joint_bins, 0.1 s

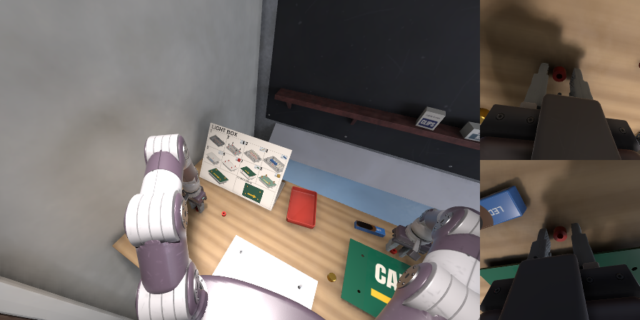R joints 33 60 15 64 0 42 -22, 484 -461 19, -1 1 -100, -20 -98 -1, 34. L joints 26 35 37 85 0 23 -37, 410 362 19, 0 0 -100, -19 -98 0, 34. Torso joints 731. Base. Camera 21 25 790, 68 23 -70, 32 -95 0

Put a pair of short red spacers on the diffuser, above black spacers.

128 129 128 127 128 128 128 92 128 129 128 127 128 128 128 94 128 128 128 128
